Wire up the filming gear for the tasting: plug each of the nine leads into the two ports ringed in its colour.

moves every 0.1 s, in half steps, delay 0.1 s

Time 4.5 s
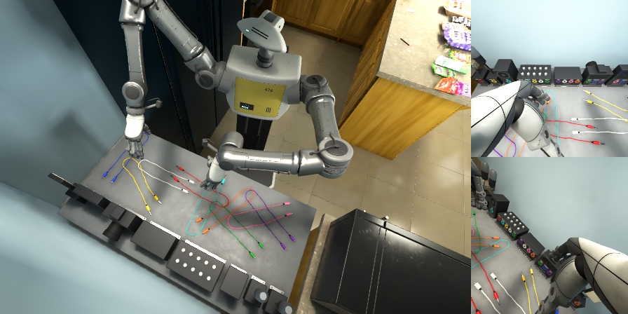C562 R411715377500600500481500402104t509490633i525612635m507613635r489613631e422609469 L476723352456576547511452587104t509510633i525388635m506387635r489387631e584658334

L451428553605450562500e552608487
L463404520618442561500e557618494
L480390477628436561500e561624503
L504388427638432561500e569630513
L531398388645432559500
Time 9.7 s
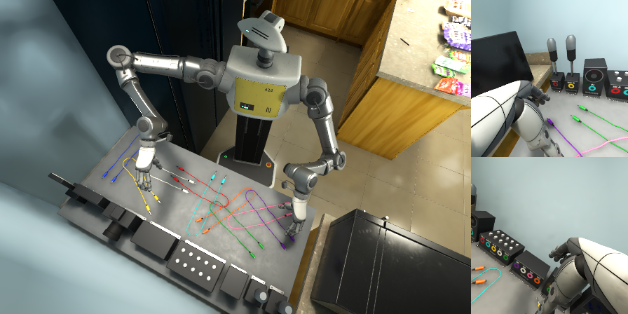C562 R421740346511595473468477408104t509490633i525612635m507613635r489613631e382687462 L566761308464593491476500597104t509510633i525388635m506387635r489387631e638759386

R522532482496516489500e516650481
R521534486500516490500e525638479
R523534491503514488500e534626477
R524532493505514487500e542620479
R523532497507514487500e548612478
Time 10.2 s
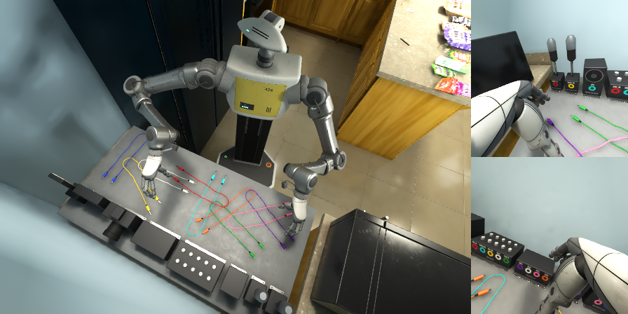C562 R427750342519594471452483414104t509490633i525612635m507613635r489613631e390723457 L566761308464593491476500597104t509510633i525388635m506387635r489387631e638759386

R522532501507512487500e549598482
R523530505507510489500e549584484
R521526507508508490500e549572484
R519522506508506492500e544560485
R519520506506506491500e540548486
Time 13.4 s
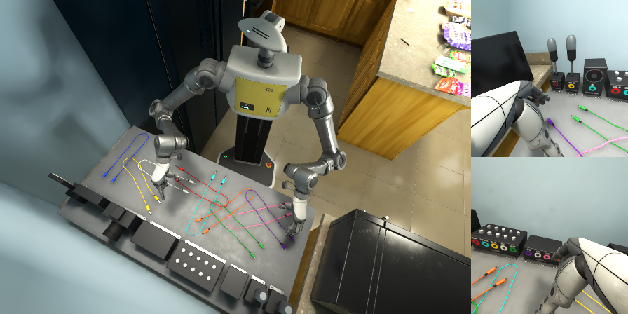C562 R431764343531592477439500421064t510496634i516605636m506547580r489543571e409752456 L566761308463593491476500597104t509510633i525388635m506387635r489387631e638759386

R416558502495518495500t502509499i500491499
R411560503495522495500t502509497i500490496
R411558503493524494500t502509494i500490493
R414560501493524496500t503510491i500491490
R420558501493522496500t502510491i500491491
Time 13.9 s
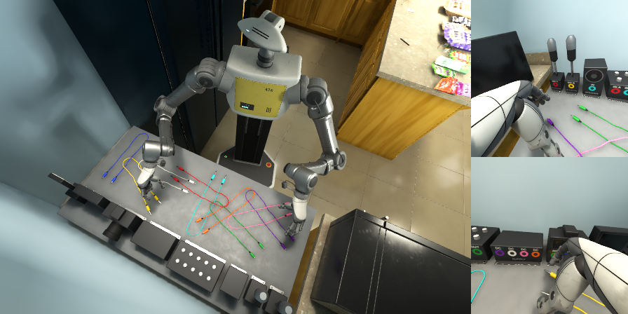C562 R407780343531589467426501433040t513512630i516589631m506547580r489543571e414756464 L566761308463593491476500597104t509510633i525388635m506387635r489387631e638759386

R430554501495518497500t502510494i500491495
R442548501494514499500t502509497i501490498e511508498
R454540502496510499500i501489500e509506498
R467528503498508500500t501504500i501495500e508508493
R484512500t501503500i501495500
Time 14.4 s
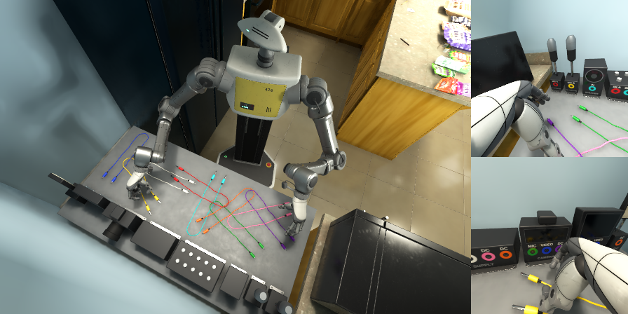C562 R390794343529587459418501443019t515525622i517574624m506547580r489543571e417759465 L566761308463593491476500597104t509510633i525388635m506387635r489387631e638759386

Rt501504500i501496500
hold
Rt501505500i500498500
R507504495t500505499i500495498
R520520476500502502500t500501500i499500500
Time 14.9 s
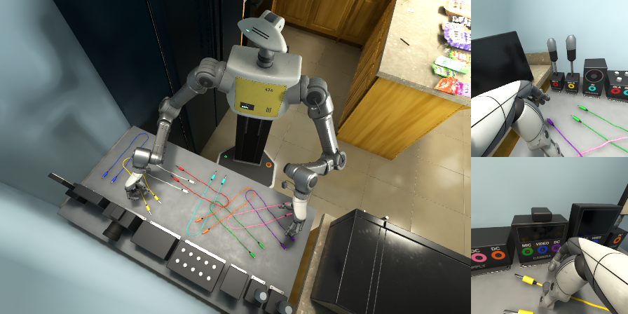C562 R389795343528587459417501445012t516530622i518569624m506547580r489543571e418759464 L566761308463593491476500597104t509510633i525388635m506387635r489387631e638759386

R527534461498504502500t500501500
R530536459498506502500
R525532469
R516528483
R508526493500502500500
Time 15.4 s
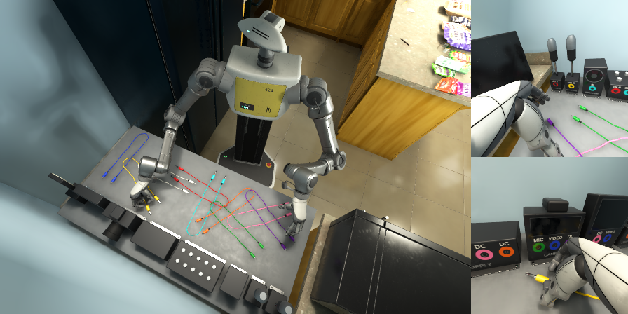C562 R395804334526586457415500447010t517532622i518569624m507547580r489543571e426766455 L566761308463593491476500597104t509510633i525388635m506387635r489387631e638759386

R502522498
R502516500
hold
hold
Rt500502500i500498500
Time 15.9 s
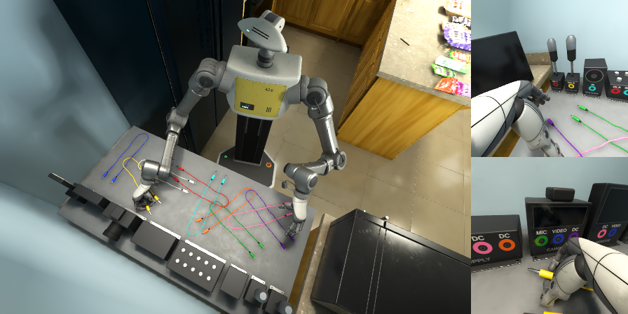C562 R395808333526586457415499448010t517532622i518569624m507547580r489543571e428767454 L566761308463593491476500597104t509510633i525388635m506387635r489387631e638759386

R502502502498500500500t501504500i501495500
hold
Rt501504500i501495500
Rt500504500i500495500
hold
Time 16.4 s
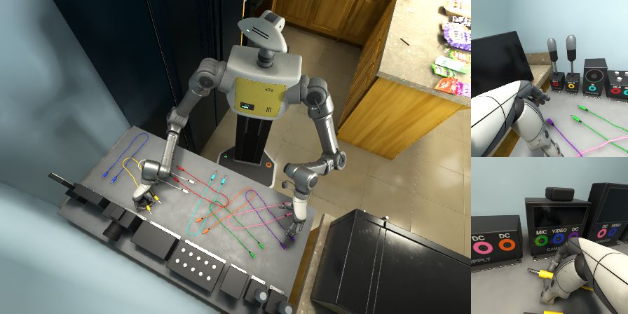C562 R395808333526586456415499448003t517537622i519564624m507547580r489543571e428767454 L566761308463593491476500597104t509510633i525388635m506387635r489387631e638759386

Rt500506498i500493497
Rt502521491i504479487m500500497r500501498
Rt504535481i508468475r500500497
Rt505538478i509466472m500500496r500500497
Rt505538478i508466472m500500497r500500497
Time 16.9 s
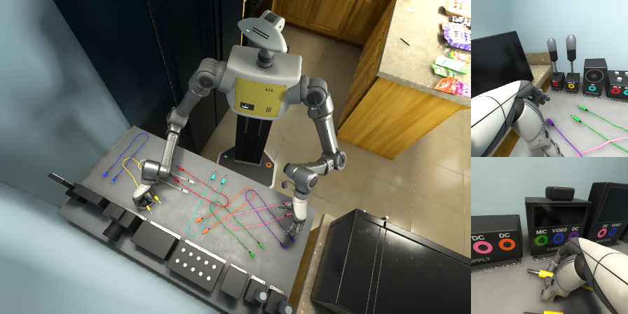C562 R395808333526586456415499448000t518540621i519562622m507547577r489543568e428767454 L566761308463593491476500597104t509510633i525388635m506387635r489387631e638759386

Rt504535480i508467474m500500497r500500497
R500496500t503530485i507469479m500500497r500500497
R500478500t502524488i506472483m500500497r500501497
R501454504502500498500t501519491i504477487m500500497r500501497
R509434514t501515493i504481490m500500497r500501497
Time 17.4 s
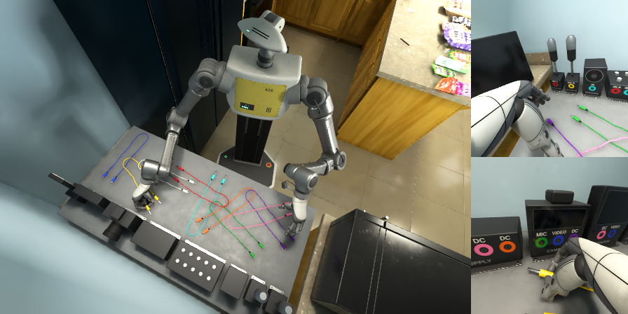C562 R395806333526586456415500448000t518540621i519563623m507547572r489544564e428767454 L566761308463593491476500597104t509510633i525388635m506387635r489387631e638759386

R521422527500502500500t501518492i504479488m500500497r500501497e481486522
R535410545498506502500t501519492m500500497
R548398560493510503500t502523489i505476485m500501498r500501498
R553392567490514506500t503527487i506473482r500501499
R552388563488516508500t503531484i507470479m500502499e523510534
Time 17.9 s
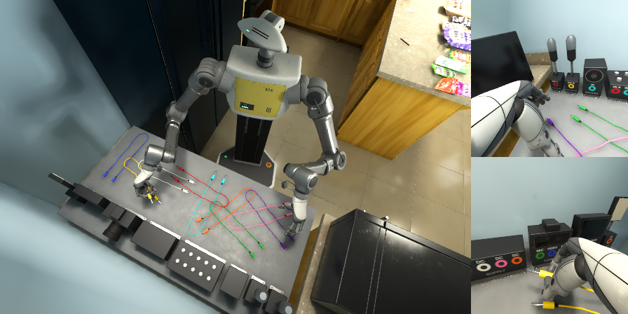C562 R404782344522585453412497453000t518539621i519562623m507547568r489546560e426766463 L566761308463593491476500597104t509510633i525388635m506387635r489387631e639759386

R536380533484516507500t504534481i508468475e511508496
R516374500482518508500t505537477i509466471e500506453
R496372472479520510500t505537478e492500418
R487374458477522509500t505536478e487494401
R489370467475524511500t504535479i509464472e490490399
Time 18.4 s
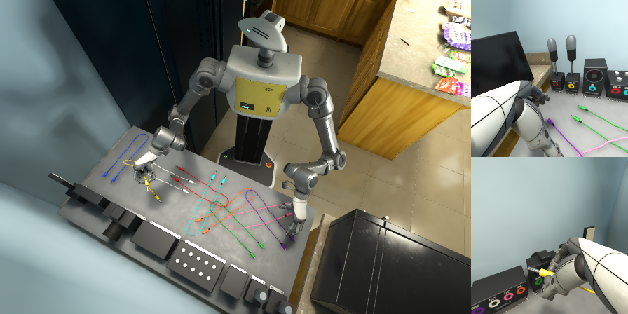C562 R408748345505577437406483472000t518541621i519564622m507549567r489546560e428768458 L566761308463593491476500597104t509510633i525388635m506387635r489387631e638759386

R494366482473524512500t504534479e493486404
R499364494473524512500t504534479e494482406
R502364498471526512500t504534479e495474405
R502366498468526513500t504534479e495468405
R501366496468526513500t504534479e493460402
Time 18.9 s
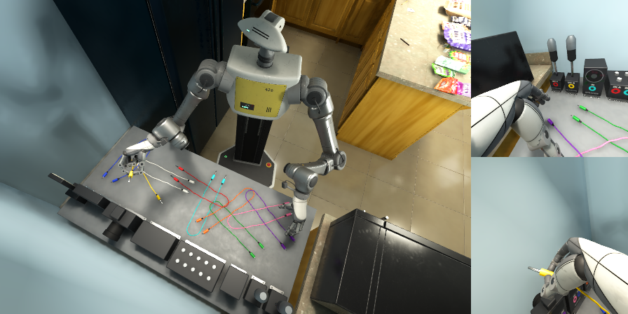C562 R405707340477555420406467504000t518542621i519564622m507549567r489546560e425761427 L566761308463593491476500597104t509510633i525388635m506387635r489387631e638759386

R501366496466526513500t504534479i509463471e493452402
R504366499466524513500t503534479e495446405
R506366501466524513500t503534479e494438406
R507366504467522511500t503534479e502434408
R512368509467520511500t503534479e527440406
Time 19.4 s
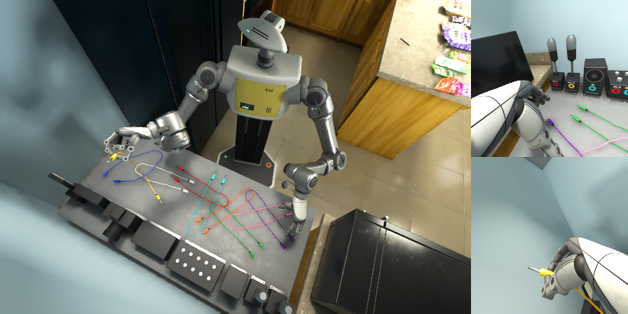C562 R405670340453525415414463536000t518542621i519564622m507549567r489546560e423745400 L566761308464593491476500597104t509510633i525388635m506387635r489387631e638759386

R519370516467520511500t503534479e548444402
R530374531469518510500t503534479e560444405
R538382549472516508500t503534479e562440413
R544392567474514506500t503534479e567438421
R550402581476512505500t503534479e563434428
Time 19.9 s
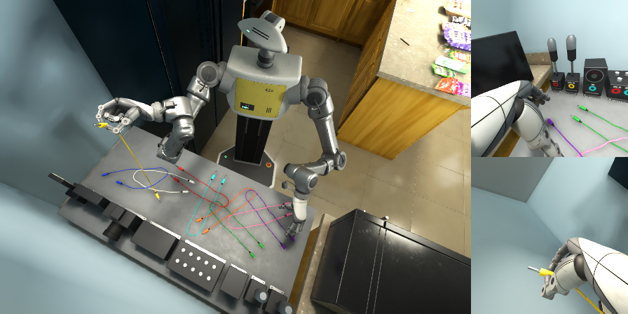C562 R412638348440500420424469557000t518542621i519564622m507549567r489546560e435731379 L566761308463593491476500597104t509510633i525388635m506387635r489387631e638759386

R557416593481510504500t503534479e577432431
R559428601483510502500t503534479e594426435
R560426599483508502500t503534479e576408445
R556418590485508503500t503534479e578398452
R537414564487508503500t503534479e561404466
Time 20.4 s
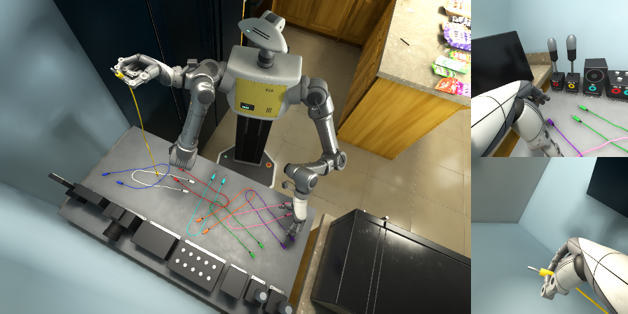C562 R428615373434485427430478568000t518542621i519564622m507549567r489546560e456708360 L566761308463593491476500597104t509510633i525388635m506387635r489387631e639759386

R520418537487506503500t503534479e525424481
R504448517t503534479
Rt503534479
Rt503534479
Rt503534479
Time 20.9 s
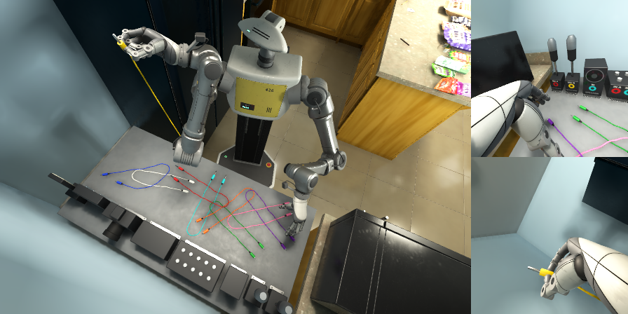C562 R432602380431480430433481571000t518542621i519564622m507549567r489546560e464689355 L566761308463593491476500597104t509510633i525388635m506387635r489387631e638759386

R501498504498500502500t503534479
R501498504t503534479
Rt503534479 B501502500
R497500503t503534479 B503513500
Rt503534479 B506528500
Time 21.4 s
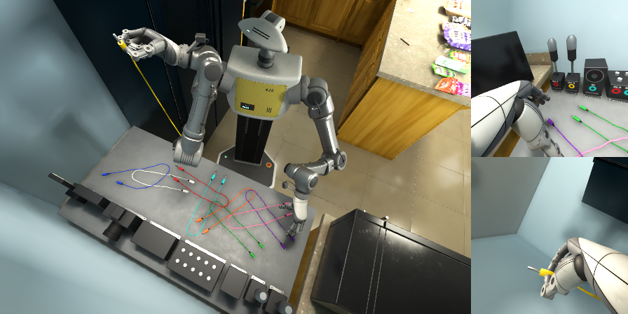C562 R432602379432479430433482572000t518542621i519564622m507549567r489546560e466690354 L567760307464593491476500597104t509510633i525388635m506387635r489387631e641759385

Rt503534479 B509539500
Rt503534479 B510543500
Rt502533479i508463472 B509540500
Rt501529483i507467477m500500499r500501499 B506528500
Rt500524487i506470482m500501498r500501498 B502512500
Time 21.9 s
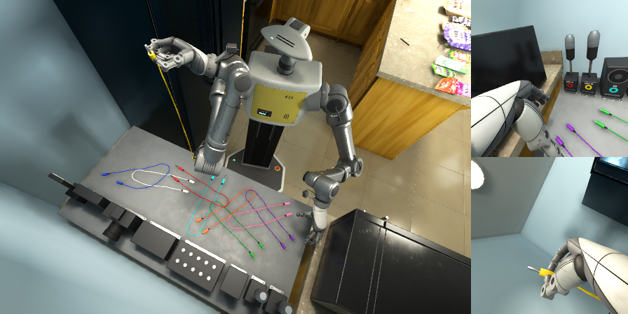C562 R455601369432478430433481572000t518542621i519564622m507549567r489546560e482690347 L588761298463592491476499597104t509510633i525388635m506387635r489387631e657759378

Rt499519490i505475486m500501497
R477502513500500498500t498514493i504480490m500500499r500501499 L486492507
R497500503t498516493i503481491m500499501
Rt498517493r500500501
Rt498518493
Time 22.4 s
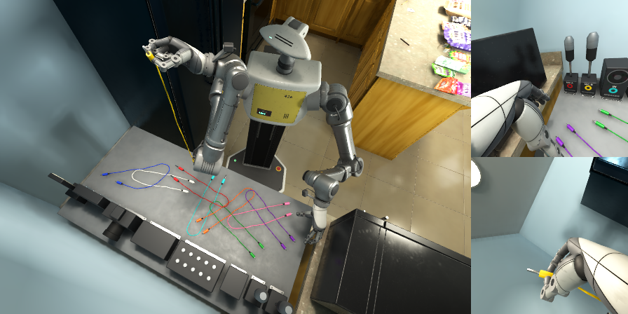C562 R451602371431479430433482572000t518539621i520562623m507549566r489547559e485689346 L586760299464593491476500597104t509510633i525388635m506387635r489387631e659759377

Rt498518492m500500501
Rt499518492i501483490
Rt499518492
Rt499518492r500499501
R496502501t499518492
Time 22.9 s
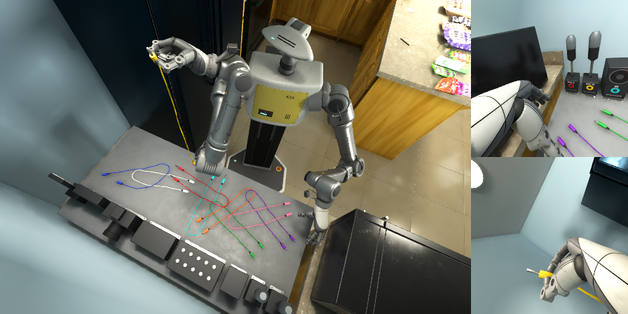C562 R453602371431479430433481572001t518539621i519561623m507549567r489547559e485689345 L587760299463593491476500597104t509510633i525388635m506387635r489387631e660759377

R472520490500498498500t499518492
R437544480501498496500t499518492
R404564470502498492500t499518492
R387574465502496490500t499518493e449598536
R391580455505494489500t499522490i504479487m500500501e456600541
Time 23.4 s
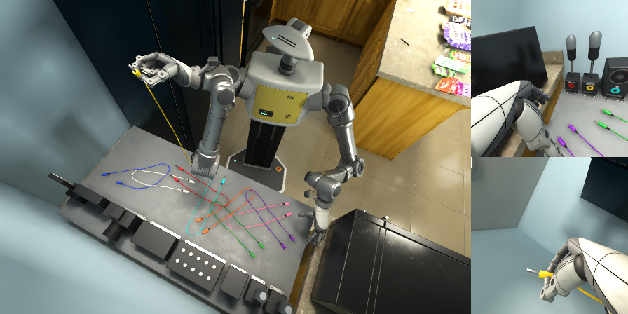C562 R437613365432483429431483570001t518538621i519561623m507549567r489546560e479702349 L588761298463593491476500597104t509510633i525388635m506387635r489387631e660759377

R403586446507494487500t500526488i505475484e474598543
R429592433507492485500t501530484i506472480e499594541
R457596419510492484500t502533482i506470477e514586538
R496596409510492482500t503537478i507467473e510576539
R531594408510492482500t503538477i508466471e500564539
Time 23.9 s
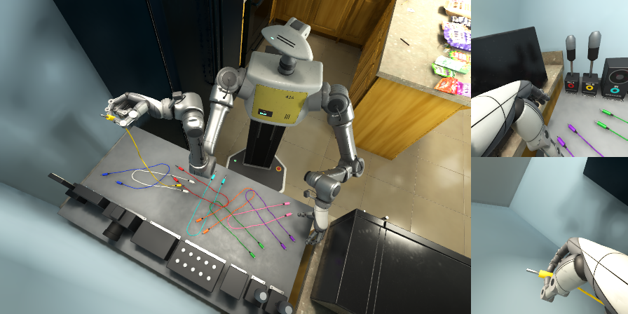C562 R418641343436498423423489563000t518539621i520561623m507549568r489546560e474731362 L588761299463593491476500597104t509510633i525388635m506387635r489387631e660759377

R559592419513490480500t503538477e505552534
R575594429515490481500t503537477e523544526
R584594443515490481500t502536478e553542518
R589600452515488477500t502535478e574542517
R585604459518488475500t502534478
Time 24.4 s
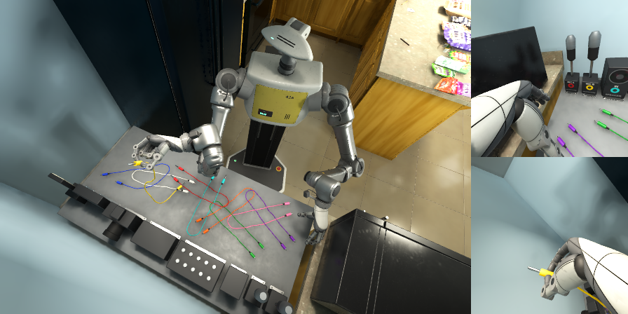C562 R435666325443516419418496557000t518542621i519564623m507549568r489546560e480742368 L587761299463593491476500597104t509510633i525388635m506387635r489387631e660759377

R580608464522488476500t502534478
R571612469522488476500t502534478e561540532
R564618471522488476500t502534478e527538537
R557620474524488475500t502534479e506536538
R555622475524488475500t502534479e504530536
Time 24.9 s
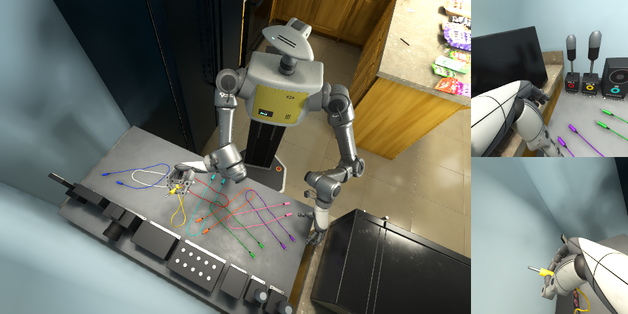C562 R456698315458542420413505548000t518542621i519564622m507549568r489546560e497754376 L588761299463593491476500597104t509510633i525388635m506387635r489387631e660759377

R552624477524488475500t502534479i509462471e502530535
R551626483526488475500t502534479e506528536
R549628492526490475500t502534479e520530541
R549628501526490477500t502534479e529530545
R549628503523490479500t502534479e524530546
